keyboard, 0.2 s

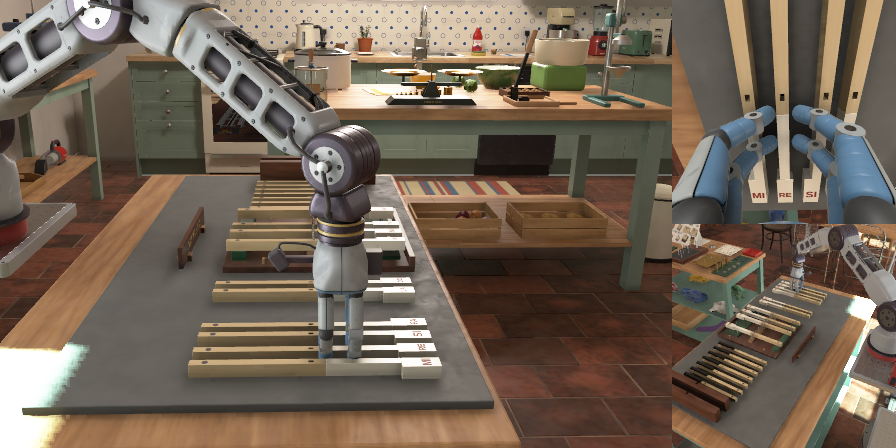R 8 432 812, 0 100 0, -4 0 100, 17, tips 18 -16 147, 18 17 147, -18 17 147, -18 -15 146. Base. Camera 1286, 0 31 95, 100 -1 0

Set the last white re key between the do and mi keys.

> x1 thumb 0 1 0 index 0 -1 0 middle 0 -1 0 ring 0 1 0
